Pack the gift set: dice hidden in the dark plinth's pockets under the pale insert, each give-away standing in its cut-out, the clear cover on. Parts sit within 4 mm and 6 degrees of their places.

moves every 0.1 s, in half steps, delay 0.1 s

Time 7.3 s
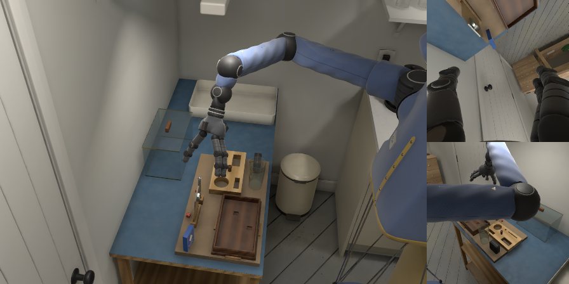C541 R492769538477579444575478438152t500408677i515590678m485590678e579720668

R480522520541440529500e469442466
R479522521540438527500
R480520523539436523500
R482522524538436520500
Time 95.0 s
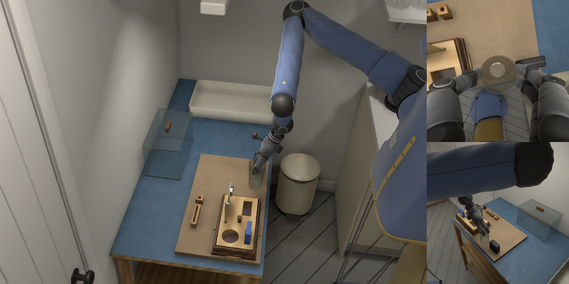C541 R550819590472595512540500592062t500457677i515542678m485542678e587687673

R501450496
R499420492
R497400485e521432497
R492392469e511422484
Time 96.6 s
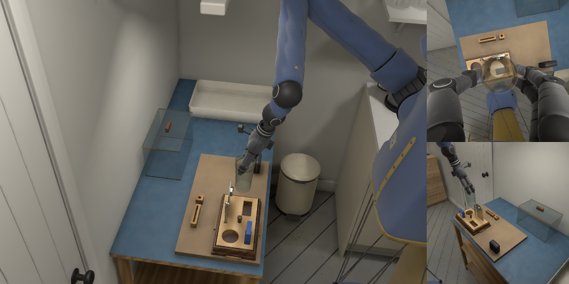C541 R531769538472595513540499592062t500457677i515542678m485542678e572638623

R465506399e461514411
R470536409
R476562427
R485586450
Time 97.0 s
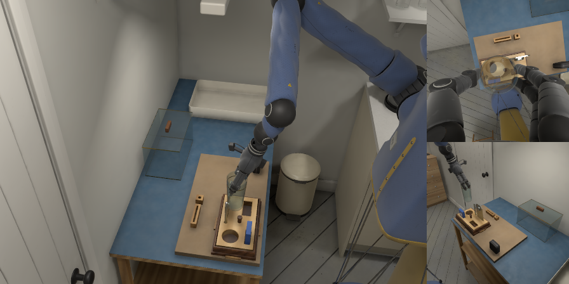C541 R523774518472595513539499592062t500457677i515542678m485542678e563640602

R492598469
R497602485e461572469
R501600493
R504578498
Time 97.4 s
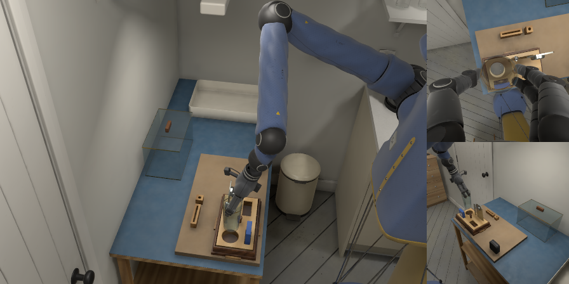C541 R521795512472595513539499592062t500457677i515542678m485542678e553654592

R506554500e478562505
R503526500e487542510
R503508500e493524508
hold
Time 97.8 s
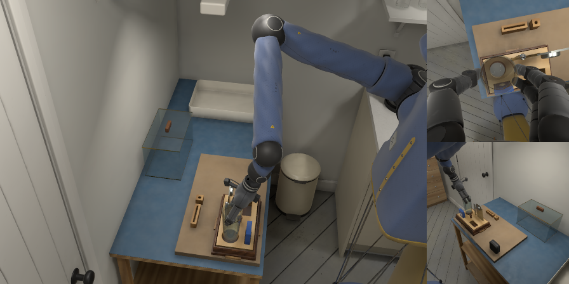C541 R521806512472595512539500592062t500457677i515542678m485542678e549665591

hold
hold
R501502498
R500506500
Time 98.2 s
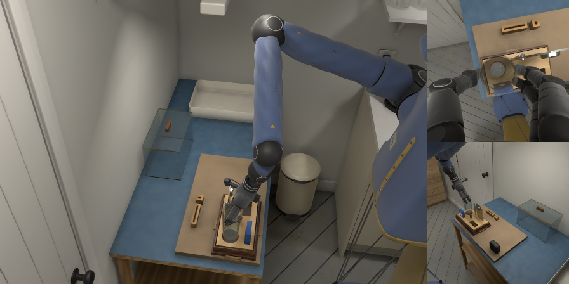C541 R521806512472595512539500592062t500457677i515542678m485542678e549665591

R502508501500498497500
R503508500
R503508497
R503508497
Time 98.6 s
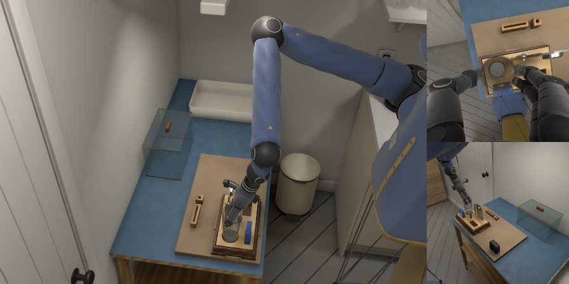C541 R521808512473596512538500592062t500457677i515542678m485542678e548667592

R503508497
R503508497
R503508497
R501508498
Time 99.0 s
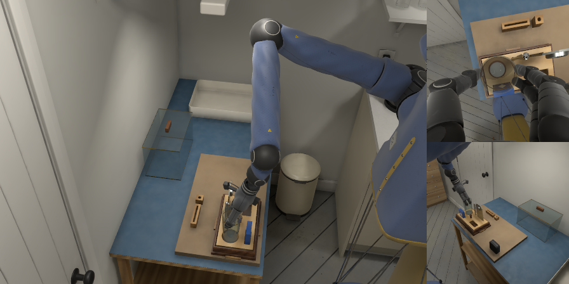C541 R521811512473596512538500592062t500457677i515542678m485542678e548669592

R501508498
R501508498
R503508497
R503508497
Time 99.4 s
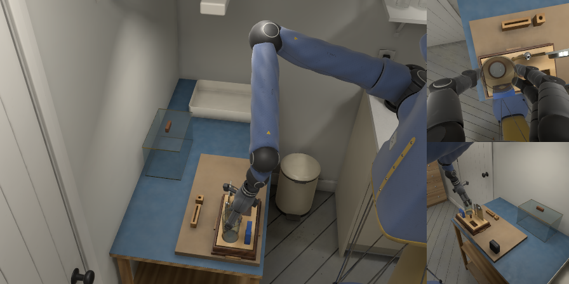C541 R521813512473596512538500592062t500457677i515542678m485542678e547671591

R503508497
R501506498
R501502498
hold
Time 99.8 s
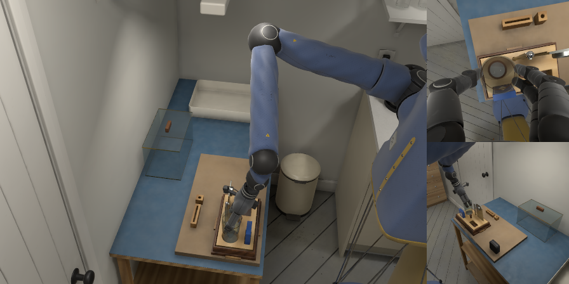C541 R521815512473595512538500592062t500457677i515542678m485542678e546673591

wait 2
R503500497t500513497i500490498m500490498
Rt500504500i500496500m500497500
Rt500499500i500501500m500501500
Rt500498500i500502500m500502500
Rt500497500i500503500m500503500
Rt500496500i500504500m500504500
Rt500492500i500507500m500508500
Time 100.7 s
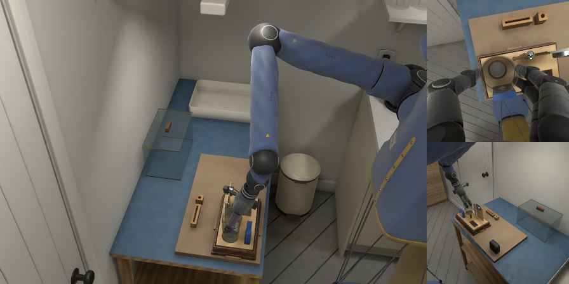C541 R521816512473595512538500592068t500454677i515545678m485545678e546673591

Rt500494500m500506500
hold
Ri500501500
hold
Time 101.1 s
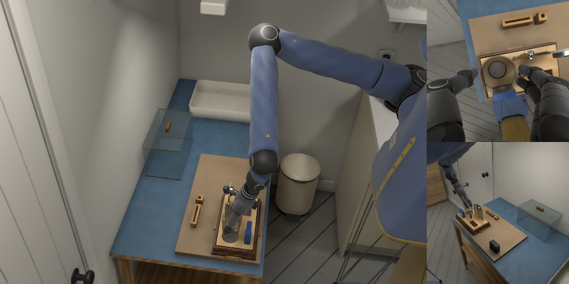C541 R521816512473595512538500592081t500448677i515551678m485551678e546673591

hold
R501474498
R502448501
R507422514e522446527
R515414529500498500500t500496500i500504500m500504500e529438543
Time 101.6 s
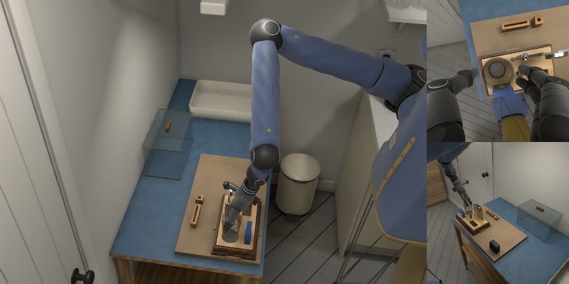C541 R521809513473595511538500592081t500448677i515551678m485551678e548670592

R526432559500496500500t500495500i500505500m500505500e534450571
R534468587502494501500e533474591
R536498599502494501500e530496600
R538516603502492501500e529510604
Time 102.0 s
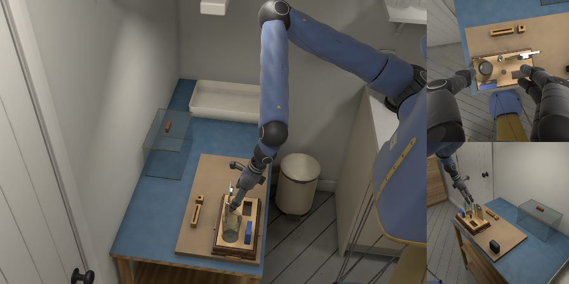C541 R526797524471595511536500593089t500443677i515555678m485555678e555659606

R539526599501492498500e531518603
R540526600501494498500e536520605
R540524600502494501500e542524605
R540524600502494501500e548526610
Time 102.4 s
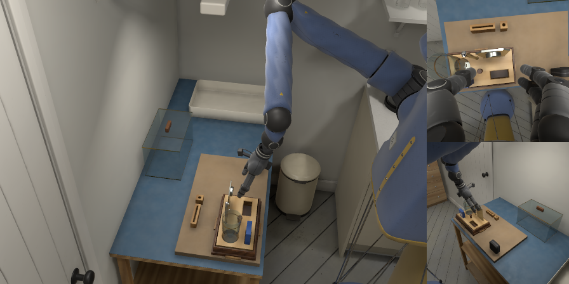C541 R534803549470595509530500595090t500443677i515556678m485556678e562661628

R540524600502492501500e557530612
R539524602502492501500e566532614
R539526602502494501500e573536615
R539524599502494501500e581538614
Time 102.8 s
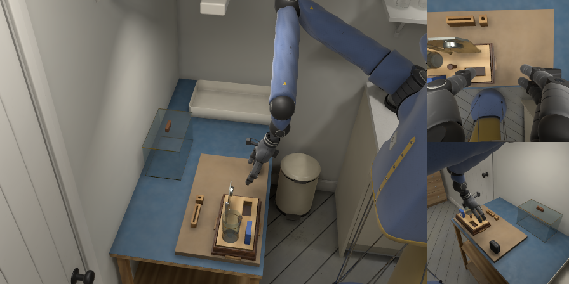C541 R543808572468594508524500597091t500443677i515556678m485556678e574666651

R539524599502494501500e594542618
R540524600502492501500e608546619
R537524598502494501500e615544612
R539522596502494501500e624546604
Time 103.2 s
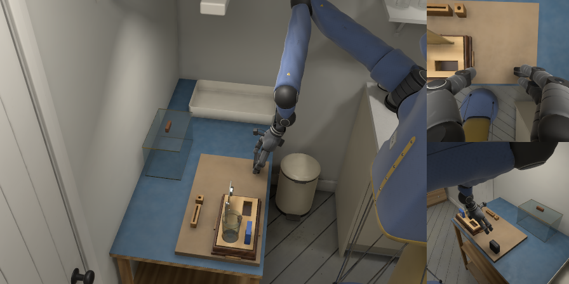C541 R551814594467594506519500598091t500443677i515556678m485556678e593674675

R535522591500494500500e631550596
R534526587500494500500e633554588
R520530562502496501500e598562563
R504536535502498501500e557568538
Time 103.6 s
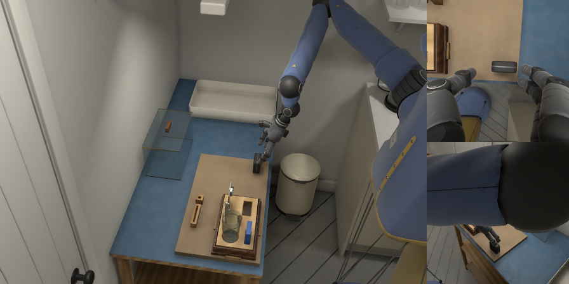C541 R557819611466594505515500599091t500443677i515556678m485556678e620684695

R495526512e530548520
R497510500
hold
hold
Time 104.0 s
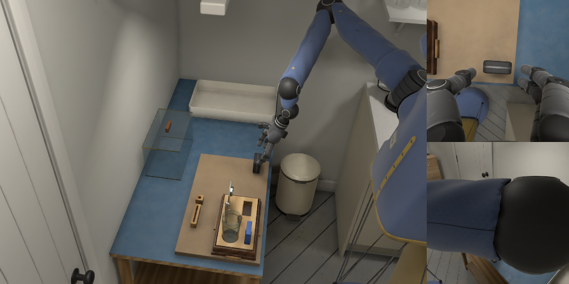C541 R557825617466594505514500599091t500443677i515556678m485556678e626693699

R503496497
hold
hold
R500498494
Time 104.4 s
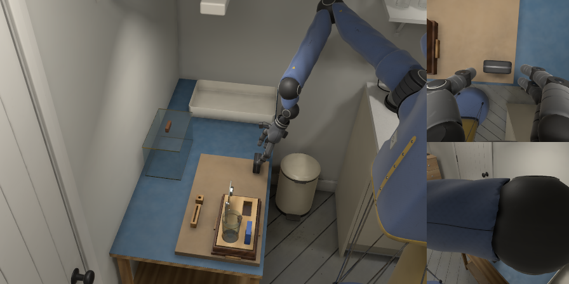C541 R557825617466594505514500599091t500443677i515556678m485556678e626693699

hold
hold
hold
R498514499e515526510
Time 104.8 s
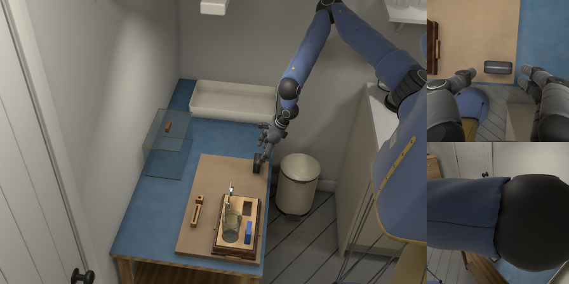C541 R557825616466594505514500599091t500443677i515556678m485556678e626693699

R493532499e514554512
R490538499e516560511
R490534499500498503500e515560513
R490530499e519554511
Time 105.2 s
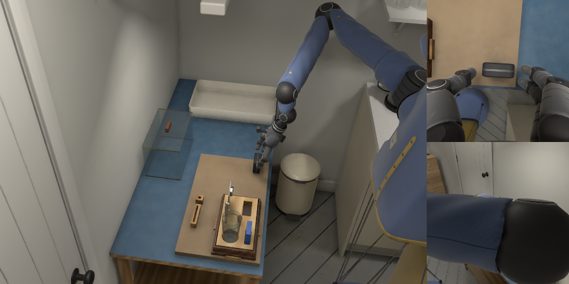C541 R555832616466594505514500599091t500443677i515556678m485556678e626701700

R493526499e518550513
R497514497500500500500e513532506
hold
hold
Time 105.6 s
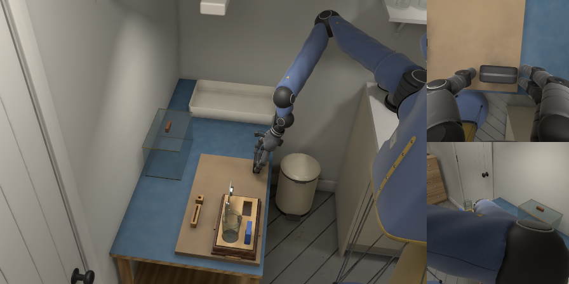C541 R554837617466594505513500599091t500443677i515556678m485556678e627710701

Rt500504500i500496500m500496500
Rt500505500i500495500m500495500
Ri500495500
Rt500505500i500495500m500495500
Rt500505500i500495500m500495500
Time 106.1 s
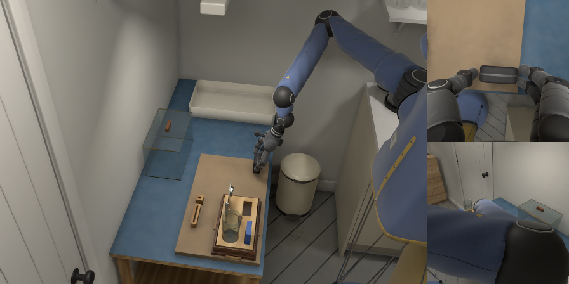C541 R554837617466594505513500599082t500447677i515552678m485552678e627710701

Rt500505500i500495500m500495500
Rt500505500i500495500m500495500
Rt500500499i500499500m500495500
Rt500505499i500496499
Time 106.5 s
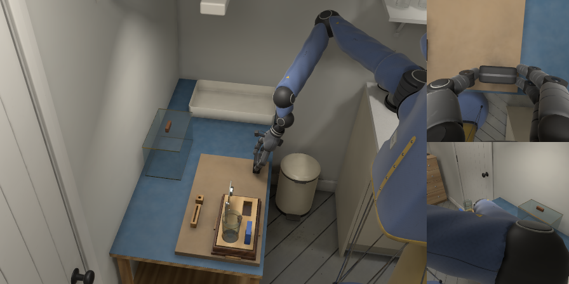C541 R554837617466594505513500599073t500451677i515547678m485547678e627710701

Rt500512498i500492499m500492499
Rt500518497i500488498m500489498
Rt500517498
Rt500517497i500487498m500487498
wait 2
R501474496
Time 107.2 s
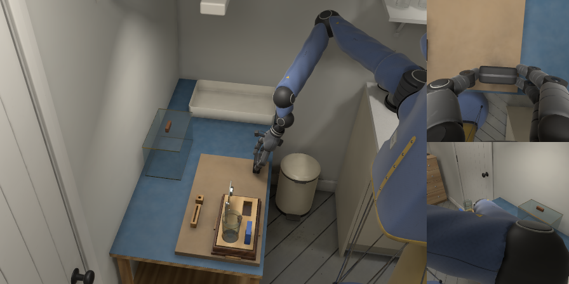C541 R554837617466594505513500599070t500453676i515546678m485546678e627710701

R496452489
R484444460
R475450428e422466462
R463462405
